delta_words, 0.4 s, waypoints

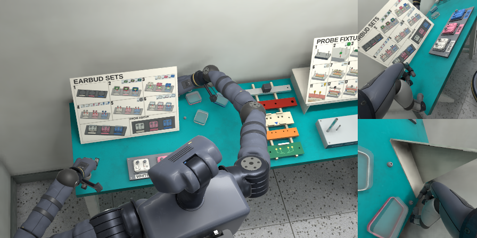R 117 1641 1116, -20 89 41, -90 0 -43, 13, tips 17 27 106, 17 67 108, 6 44 74, -10 40 66, -21 39 60. L -219 1581 666, 0 100 0, -33 0 -94, 32, tips 16 -14 108, 16 -79 109, 6 -43 74, -10 -40 66, -21 -39 60. Base. Camera 1659, 6 86 51, 100 -7 0

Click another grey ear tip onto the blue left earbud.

R down 20 close 1t500500500i500500500m500500500r500500500l501500499 L right 0 close 1t500500500i500500500m500500500r500500500l500500500 B500500500
